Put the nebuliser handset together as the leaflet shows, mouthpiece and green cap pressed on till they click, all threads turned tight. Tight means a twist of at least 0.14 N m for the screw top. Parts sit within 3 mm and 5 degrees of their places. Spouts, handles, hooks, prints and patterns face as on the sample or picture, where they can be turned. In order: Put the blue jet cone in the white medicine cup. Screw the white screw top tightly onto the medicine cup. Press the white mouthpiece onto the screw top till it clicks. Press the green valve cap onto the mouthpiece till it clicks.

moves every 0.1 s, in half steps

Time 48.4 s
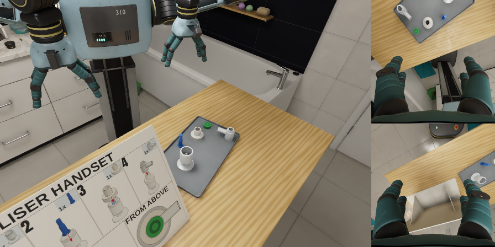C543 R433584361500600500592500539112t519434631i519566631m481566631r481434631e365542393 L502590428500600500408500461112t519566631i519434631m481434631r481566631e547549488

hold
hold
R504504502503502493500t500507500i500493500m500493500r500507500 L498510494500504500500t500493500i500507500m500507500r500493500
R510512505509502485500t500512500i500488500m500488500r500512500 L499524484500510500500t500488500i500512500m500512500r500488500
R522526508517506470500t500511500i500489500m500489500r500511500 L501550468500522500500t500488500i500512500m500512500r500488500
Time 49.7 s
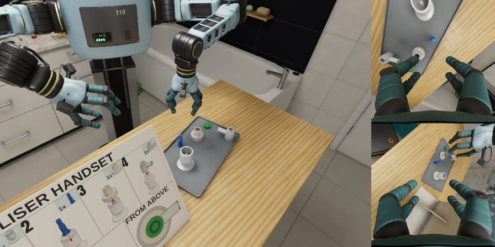C543 R451602365560574529578437500060t519462631i519538631m481538631r481462631e352563389 L504624404500600501400500510050t519532631i519465632m481465632r481535632e543559469

R549556516546540461500t500502500i500498500m500498500r500502500 L503596460497538499500t500492500i500512500m500512500r500488500
R550556518547540465500t500504499i500495499m500495499r500505499 L502574477497528499500t500494500i500506500m500506500r500493500
R552556519548540467500t500499500i500500499m500500499r500500499 L502550492i500506499m500506499r500494499
R555558519548542471500t500499500 L500528500t500496499i500505499m500505499r500495499
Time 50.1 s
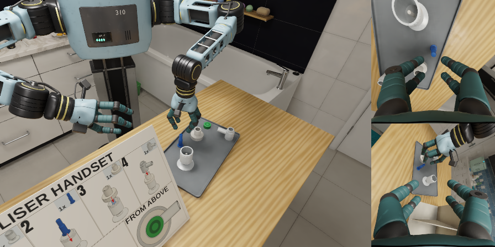C543 R462612368583547529555427459054t519465631i519535631m481535631r481465631e350574390 L504639398500600501404500528030t519522631i519476631m481476631r481524631e541566463

R555560519549544473500i500502500m500502500r500498500 L499514503498502501500t500493498i500510497m500510497r500490497
R555560519551544476500 L498506501t500498499i500502499m500502499r500498499
R555560519552544478500 Lt500502501i500500501m500500501r500501501
R556560521552544481500 Lt500503501
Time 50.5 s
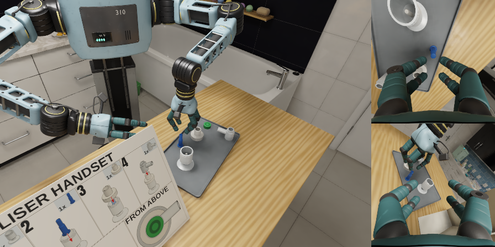C543 R472622370595527517530439427056t519464631i519536631m481536631r481464631e351587391 L504641398500600500404500529024t519520631i519480631m481480631r481520631e541567463

R559562521551544484500
R560562523552546485500
R562564522553546487500
R562564522553546490500
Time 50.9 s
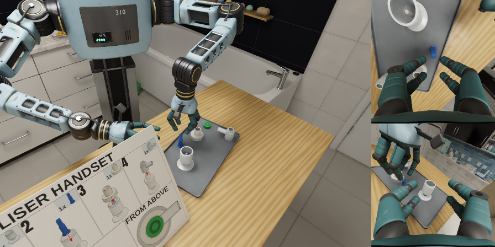C543 R483633373599516497503465406056t519464631i519536631m481536631r481464631e357603394 L504641398500600500404500529025t519521631i519479631m481479631r481522631e541567463

R563566521552546492500
R562566519549546495500
R557564515546542497500
R543550511533532500500
